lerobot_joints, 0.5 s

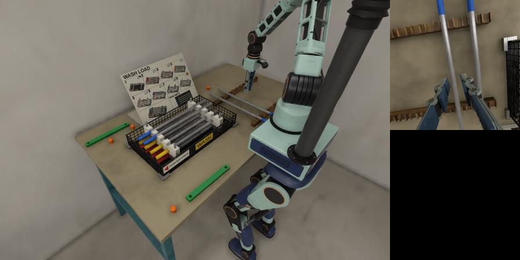R joints 62 33 32 115 -26 40 -21, 385 -255 132, 0 1 -100, -12 99 1, 27. Torso joints 398. Base. Camera -180 715 752, 55 -52 -65, -70 -71 -1
{"j1.pos": 62.2, "j2.pos": 32.7, "j3.pos": 32.1, "j4.pos": 114.5, "j5.pos": -25.7, "j6.pos": 40.4, "j7.pos": -20.7, "grip.pos": 20, "t1.pos": 397.9, "forward.pos": 0.0, "left.pos": 0.0, "turn_left.pos": 0.0}

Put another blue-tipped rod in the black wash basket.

{"j1.pos": 60.2, "j2.pos": 35.1, "j3.pos": 28.3, "j4.pos": 114.7, "j5.pos": -26.9, "j6.pos": 36.6, "j7.pos": -15.2, "grip.pos": 20, "t1.pos": 397.9, "forward.pos": 0.0, "left.pos": 0.1, "turn_left.pos": 0.0}
